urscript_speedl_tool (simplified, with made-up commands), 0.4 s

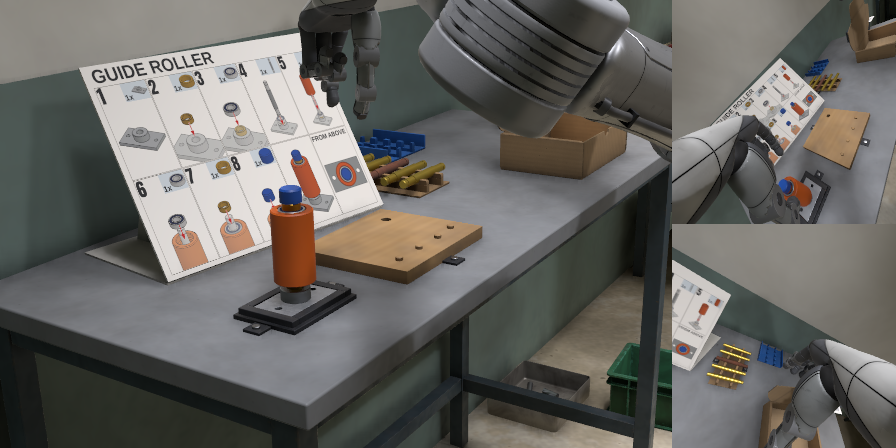R 284 121 1504, 0 100 0, -57 0 82, 104, tips 9 -10 133, 25 112 135, 7 113 135, -11 113 131. L 6 200 1039, 0 100 -1, 42 -1 -91, 41, tips 13 -11 130, 16 -90 131, 7 -47 80, -11 -44 71. Camera 446, -1 31 95, 100 4 0

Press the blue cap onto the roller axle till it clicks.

halt
